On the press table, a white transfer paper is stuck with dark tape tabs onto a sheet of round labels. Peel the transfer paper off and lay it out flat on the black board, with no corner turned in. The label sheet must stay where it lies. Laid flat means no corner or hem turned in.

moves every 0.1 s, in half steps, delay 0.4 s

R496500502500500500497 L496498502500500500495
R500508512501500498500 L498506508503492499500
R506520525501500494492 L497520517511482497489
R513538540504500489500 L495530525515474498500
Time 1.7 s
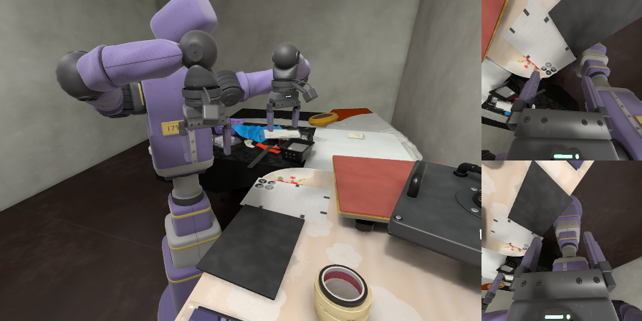C525 R482548362500600500407500462068e427509370 L528553419500600500407500462068e544523470

R520556556507500484493 L495534527516468496494
R525564564507500481500 L497536528516466496500
R526566566508500479493 L496536530518468497495
R526566566510500480500 L494536529518468497500
R526566566510500480494 L494538529518466497496
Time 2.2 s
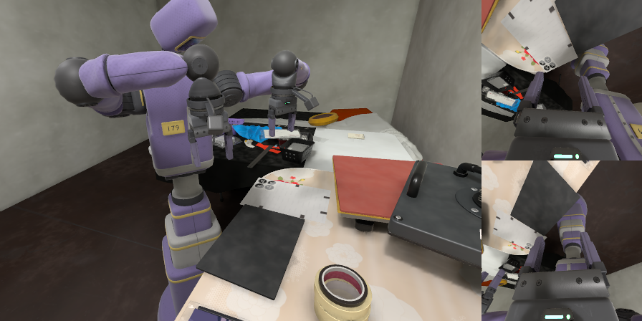C525 R485554368506600502408506462052e426511369 L528558423501600508414505449051e544524470

R525566568508500479500 L494538529518468497500
R526566569508500479493 L494536529518468497496
R527566567508500479500 L494536529516468496500
R526566566508500479493 L494538529516468496500
R525564568510500480500 L493540531518466497500
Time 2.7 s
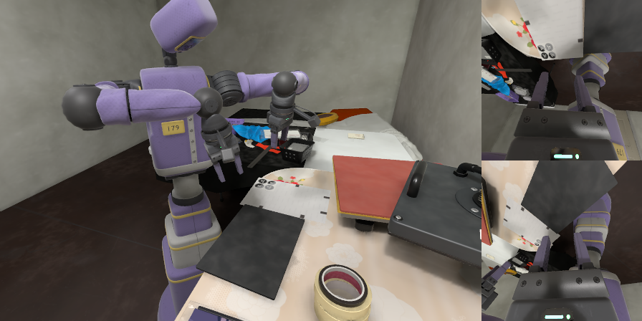C525 R493573386524597510410525464038e427522367 L527569431498597526435518426042e544528472

R525564568510500480493 L493540531518466497500
R526566566508500479500 L493540531516468496500
R526566566508500479493 L493540531517468494500
R526564566508500479500 L493540531518468497500
R524564565507500481497 L493540531518468497500
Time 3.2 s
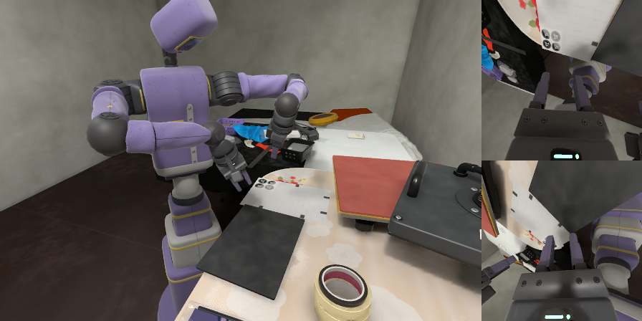C525 R501591405541590517417544467018e433536369 L526580438490591540461534414038e544531473

R524564565507500481500 L494540529516468496500
R526564566508500479495 L493540528516468496500
R521556559506500482500 L493538528516468496500
R514542543504500486500 L494536526516466496500
R506524525 L494536526516466496500
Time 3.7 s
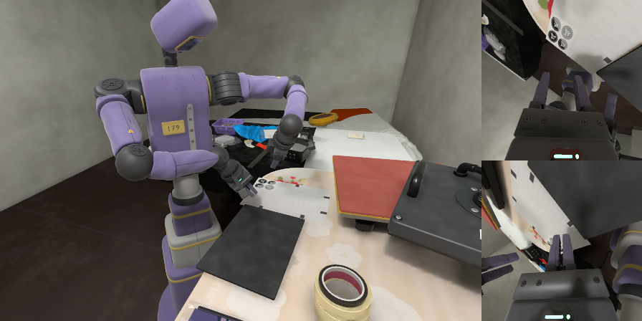C525 R508609423556579523426561470003e438556377 L525592447479583551490550414038e543533475

R501510510 L492536525518468497500
L493534524518468497500e503506483
L493534524516468496500e503508483
L493534524516468496500e500510484
L493534524516468496500e500514484
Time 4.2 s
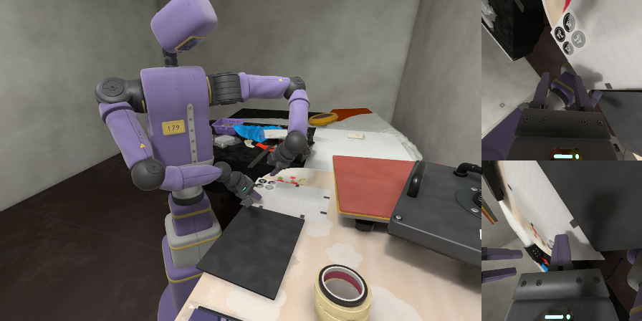C525 R513621434565571527434570473000e438571390 L524603454464575555518564425038e544533473

L494534522516468496500e497520489
L495530520515472495500
L494520518511480497500
L496508507
L496500502
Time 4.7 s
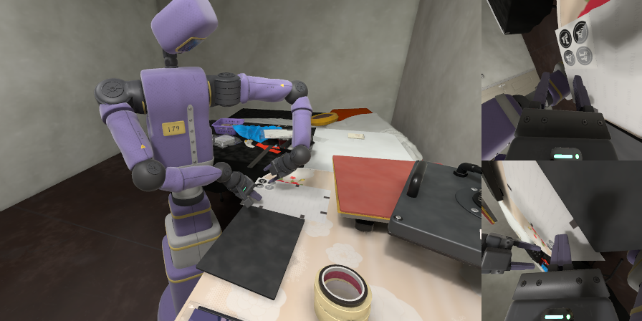C525 R513621434565571527434570473000e438571390 L522613460449567554540574446038e545536468

hold
hold
hold
R496498502
R495498501501500498500 L493496503
hold
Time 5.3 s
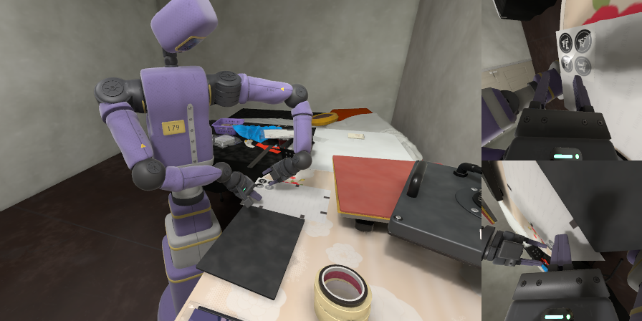C525 R513621434565571527434570473000e438571390 L522617463444564552547577456038e545538467

hold
hold
R499512502 L496512502
R499524502 L496526502
R499524502 L496528502
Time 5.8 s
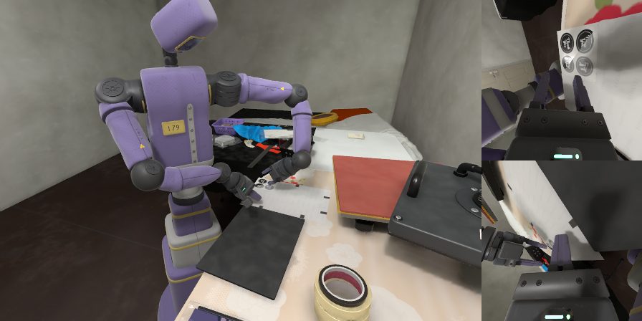C525 R512621434565571527435571474000e438571390 L521617463444564552547577456038e545538467

R497520501 L496522502
R497516501 L497516501
R497512501 L497512501
R497510501 L497512501
L497512501
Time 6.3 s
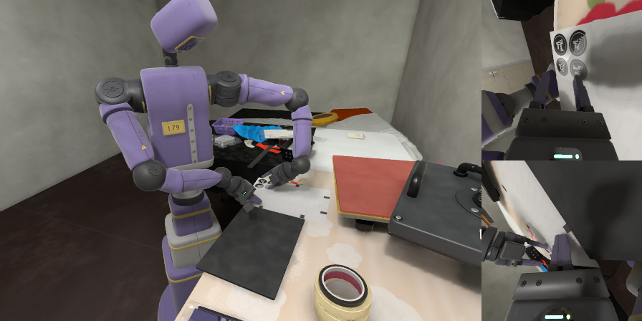C525 R513626434566571527435571473000e438573392 L521622463444564552547577456038e545541464

hold
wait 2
R500506500 L501506503
R501504498 L502502504
L504502512
L505502519
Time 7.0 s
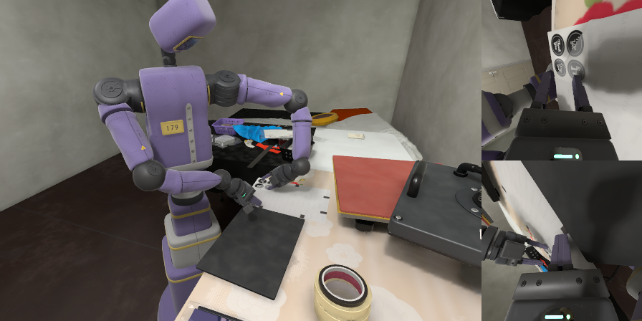C525 R513627434566570527436572474000e438573393 L521623463444564553547577457035e545542462

R498502499 L502502524
L501502526
L499502525
L496502526
L495502525
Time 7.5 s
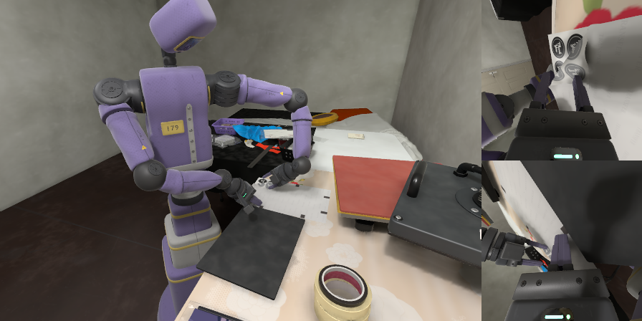C525 R513626434566570528435571474000e438573393 L522622465444564552547577456037e544541464

L496500523
L501488510
L511476493503506499500
L520474475500516500500
L525482466500524500500
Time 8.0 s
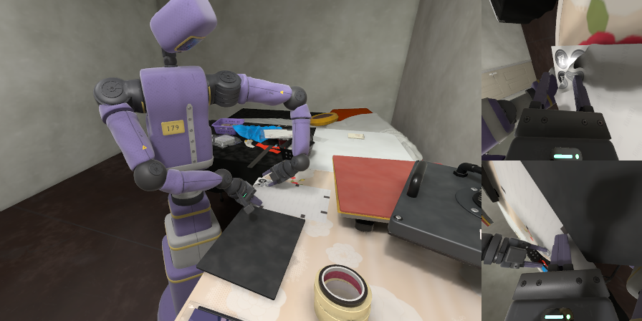C525 R513626434566570528435571474000e438573393 L522622470444565552547576456037e544540467

L519496460500530500500
L512506461501534498500
L499516474501530498500
L487522490500524500500
L488514500
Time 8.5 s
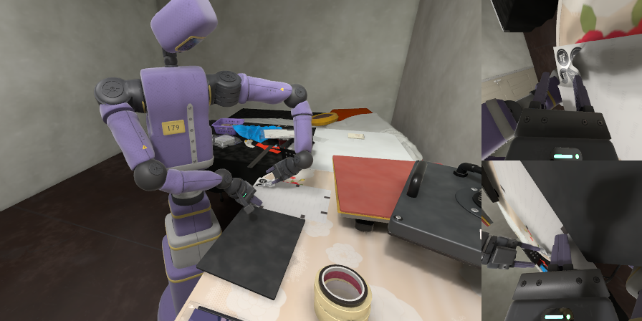C525 R513626434566570527435571474000e438573393 L527618467450564558542576451038e545539467

hold
hold
L491500495500500500500
L486500492
L484500504
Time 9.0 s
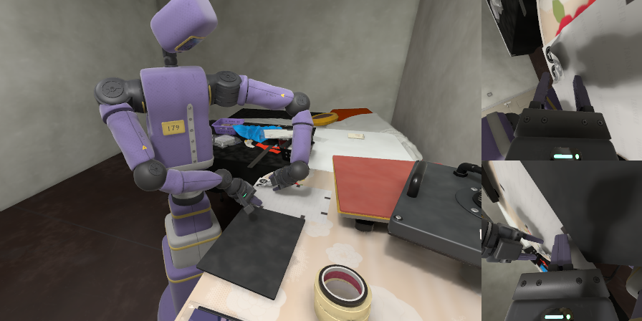C525 R513626434566570527435571474000e438573393 L527622461465564568530577443038e545544457

L484500519
L485498529
L488498528
L491498515
L494498506
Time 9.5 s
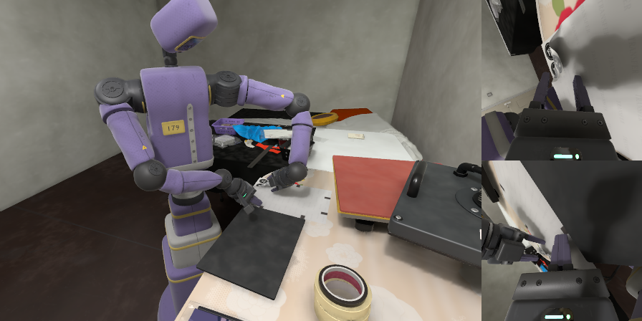C525 R513626434566570527435571474000e438573393 L525622460465564568529577443038e545544457

hold
L499500502500500500462
hold
hold
L497498501
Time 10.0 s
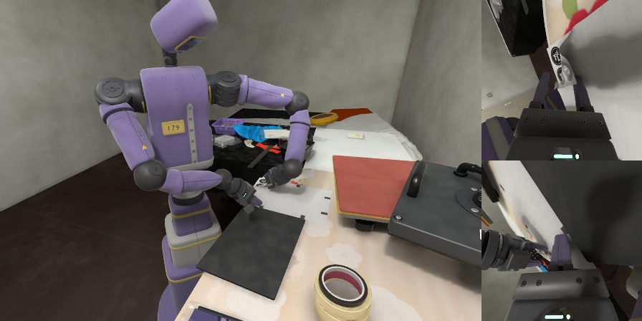C525 R513626434566570527435571474000e438573393 L522622465465564568530577443038e545543460

hold
hold
hold
hold
L494496515490496494500
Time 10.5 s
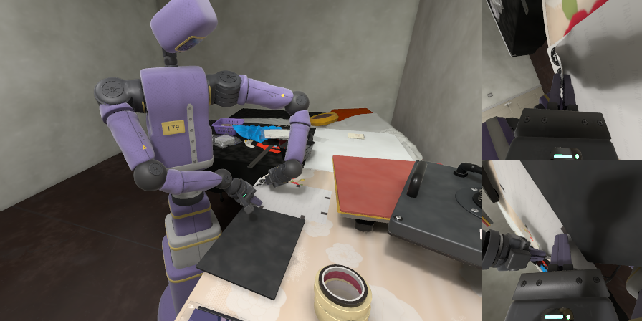C525 R513626434566570527435571474000e438573393 L523622465465564568529577443001e545543460

L489492526479490488500
L490488529474486485500
L492486525474486485500
L494482518474486485500
L497480512477484484500
L500476504478482482500
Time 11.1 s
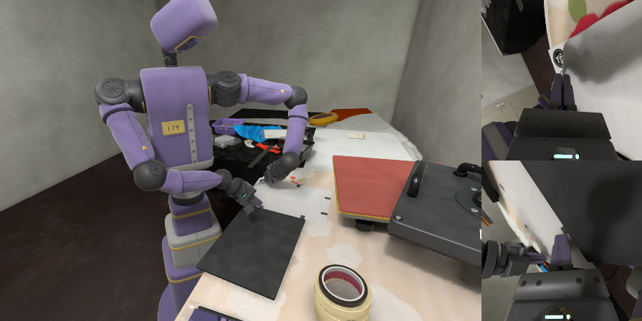C525 R513626434566570527435571474000e438573393 L521621469466573559537569437001e544540466

L505474496478482482500
L510470492480480483500
L512466488483478485500
L515464483487480487500
R495500497 L519462479491482488500
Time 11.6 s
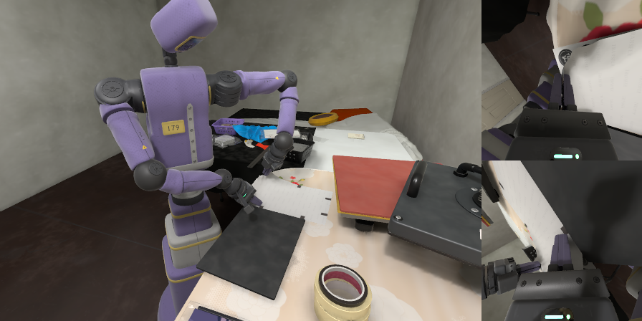C525 R513626434566570527435571474000e438573393 L521616471471589536556546431001e539528484

R486488489 L521462477488488486500
R471478478 L518464481483494481500
R451478473 L515470483481498477500
R436486478 L510476487483500478500
R437498509 L504486493489500487500
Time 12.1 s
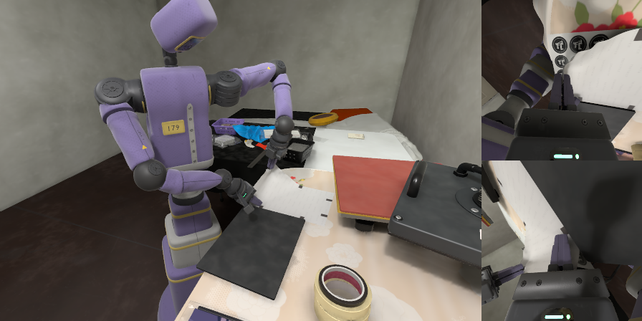C525 R513626434566570527435571474000e438573393 L526606467479596518573528437001e530520495

R448506544e433558551 L501496498496500495500
R485510556e449572589
R521510550e487556600
R542506535e521530573
R543504518
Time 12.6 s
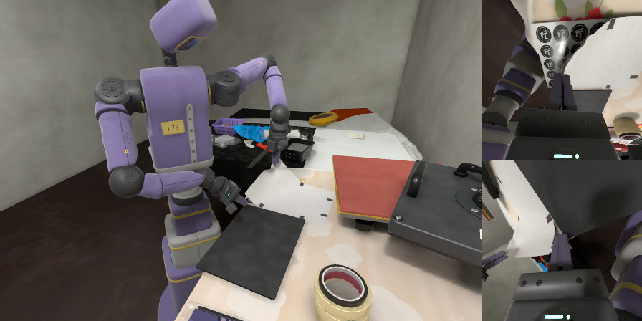C525 R499623431566570527435571473000e426573386 L529600463494600505577507436001e522515501

R528508507
R510514503
R501510503
hold
hold
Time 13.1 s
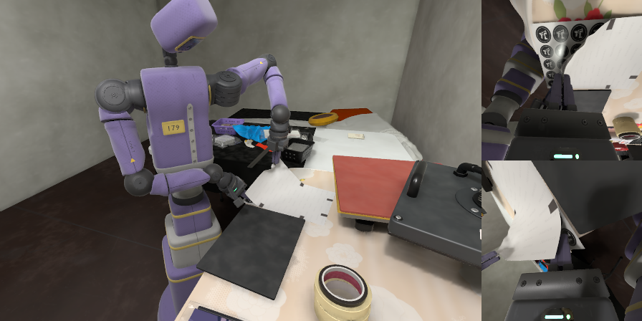C525 R506625441565571527434571473000e423585405 L530600463494600505577507436001e522516501

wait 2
L497498501
L504490498498500496500
L515476495493500491500
L528458489488500486500
L541440482483500481500
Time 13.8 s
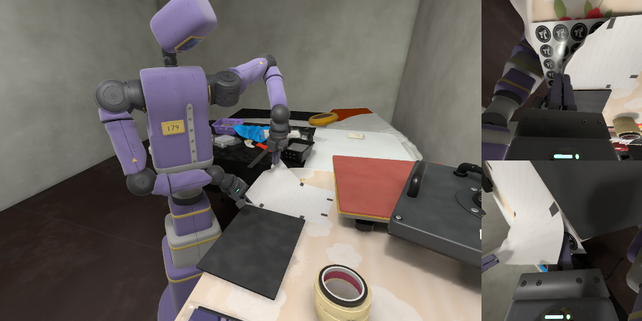C525 R507627441566570527435571474000e425585406 L530600463494600505577507436001e522516501

L547430479481500477500
L550428479479498476500e459492518
L553428478479498476500e466500517
L553428478481500477500e473498514
L551428477482500475500e480502509
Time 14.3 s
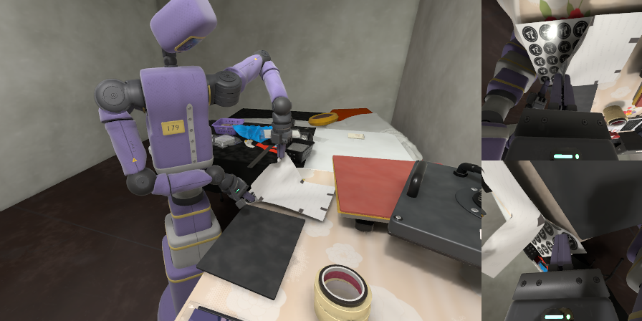C525 R507627441566570527435571474000e425585406 L536592460504600497577495436001e516512504

L551426477480498474500
L553426478479498473500
L551426477477500472500e498524508
L551426477479500473500e510550511
L553424478478498475500e521550503
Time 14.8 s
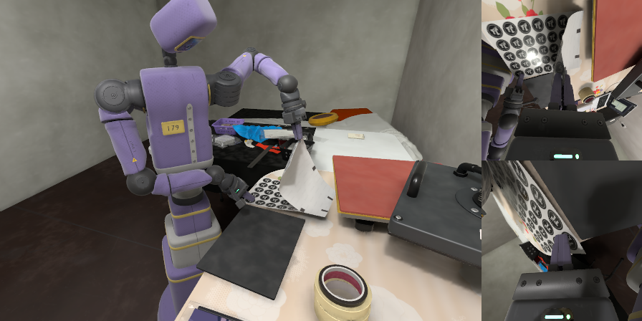C525 R507627441566570527435571474000e425585406 L550572454525595480573468440001e508510508

L553424478479498476500e526530495
L550426479483500478500
L550426479486500480500
L550426479487498483500
L549426476488498486500
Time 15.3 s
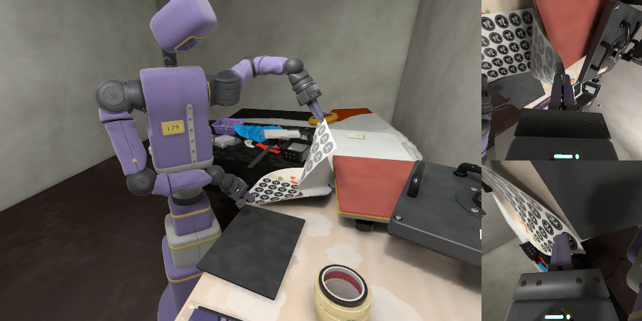C525 R507627441566570527435571474000e425585406 L565552448546581463563441450001e508518510

L549428476489498487500
L550428479489498487500
L550428479491500488500
L544436482493500489500
L533450484
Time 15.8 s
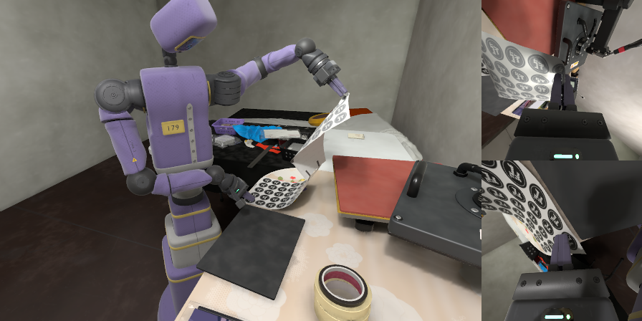C525 R507627441566570527435571474000e425585406 L579532442558567454553426459001e518518505

L520468491496498495500
L508486495
L500494500499500497500
hold
hold
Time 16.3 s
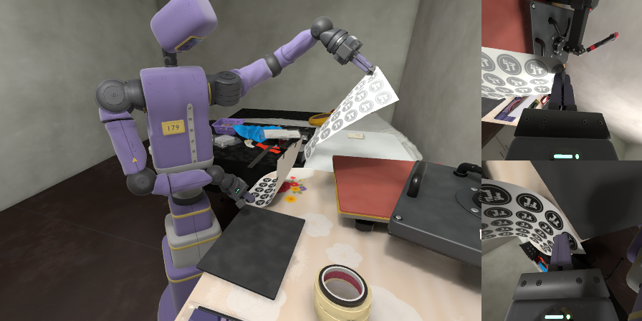C525 R507627441566570527435571474000e425585406 L592515437564559450546419464001e528515496

hold
hold
hold
hold
hold
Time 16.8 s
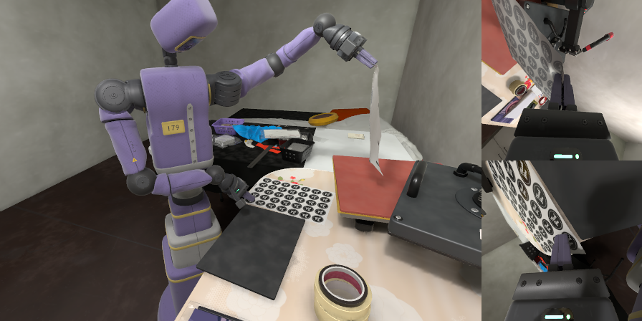C525 R507627441566570527435571474000e425585406 L593513436565557450545418465001e529515495

hold
hold
hold
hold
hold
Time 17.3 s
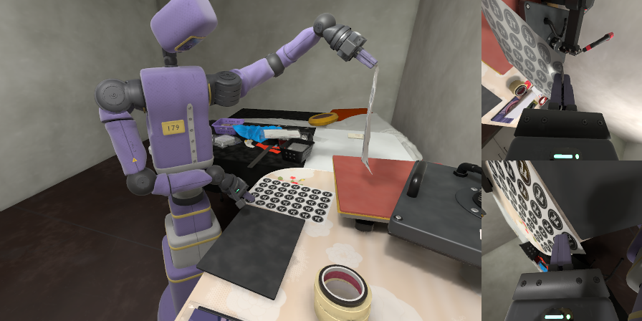C525 R507627441566570527435571474000e425585406 L593513436565557450545418465001e529515495

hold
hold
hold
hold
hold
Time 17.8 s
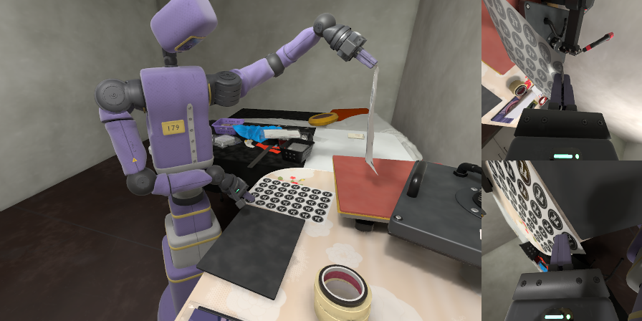C525 R507627441566570527435571474000e425585406 L593513436565557450545418465001e529515495

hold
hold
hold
R497490498 L481500489500508500500
R494474494 L463504473500518500500
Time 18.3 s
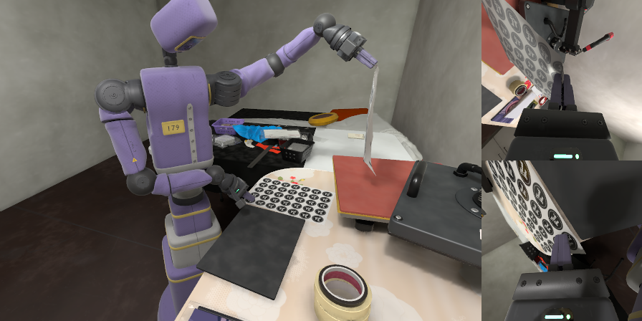C525 R507627441566570527435571474000e425585406 L593513436565557450545418465001e529515495

R491470483 L445504460498526499500
R483476469499502502500 L430506449497534501500
R472480441497504505500 L422510444497538501500
R461484416496506507500 L420510443497538501500
R455488403498508508500 L420510443497538501500
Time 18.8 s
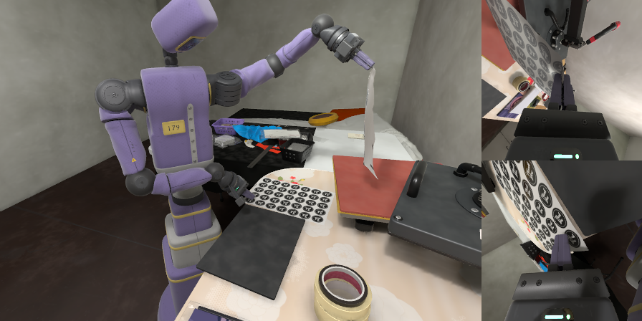C525 R507623440566571527435571474000e425585405 L588514432560557444542418461001e529515495

R452492401497510510500 L420512443499538502500
R449490402494510510500 L418514442500538500500
R447488401494510510500 L415514443500538500500
R446488403497512510500 L411514442500538500500
R446486403495512509500 L409516441500538500500
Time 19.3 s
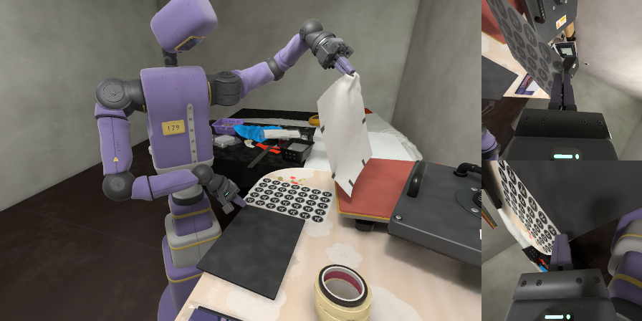C525 R498619420563575522429566476000e416580393 L568517416538556426527417451001e529518496

R445484404494510510500 L408518440501538498500
R442484405494512510500 L408520440504538498500
R436486408495512513500 L407520442504538498500
R429486416495512513500 L406522444504538498500
R416482429496514514500 L406522444504538498500
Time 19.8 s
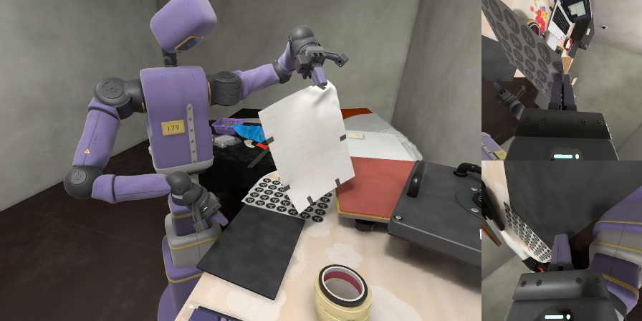C525 R484615393557581512421558480000e403570381 L545522400511557418508418444001e535520489

R404482445498514515510 L406524444505538499500e526532390
R398482456497514517508 L406526446504536498500e510524390
R395482461498514520518 L408526447504536498500
R392482466499514521500 L407526449504538498500
R392484470500514519527 L410528448504538498500
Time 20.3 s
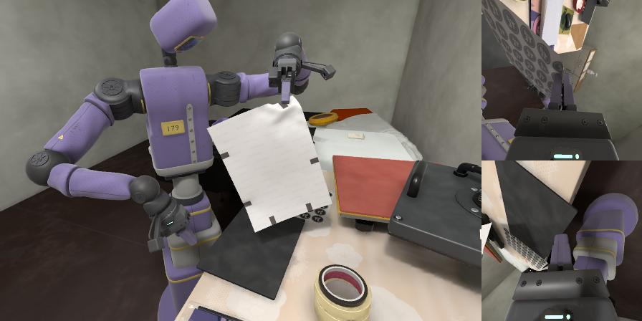C525 R464611370548588502413547488000e389558376 L521528383483560422486420442001e545527469

R391484477500514519500 L411528449504536498500
R388484480499516521527 L412530452504536498500
R389484487501516522500 L413530455504536498500
R394484495501514522509 L419528456504534498500
R413486502501510517500 L436524467503526499500
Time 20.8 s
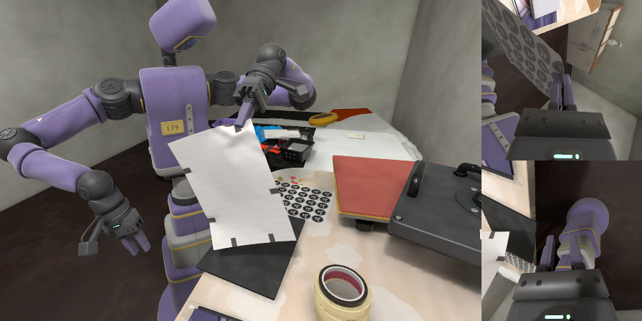C525 R435606360532595496405532500029e372545382 L496536368459564435464423447001e545533440

R439490505500508512500 L458516480502518501500
R468496507500504507500 L482508491
R491498504
hold
hold
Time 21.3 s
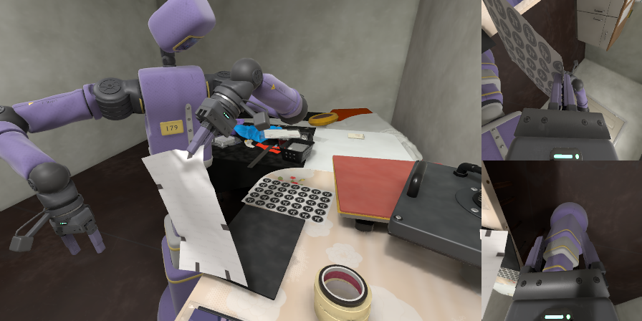C525 R408602357515599494402516512056e361535392 L475544356443567452449426457001e534538419

hold
hold
R502500504 L502498504
R504500505 L504498505
hold
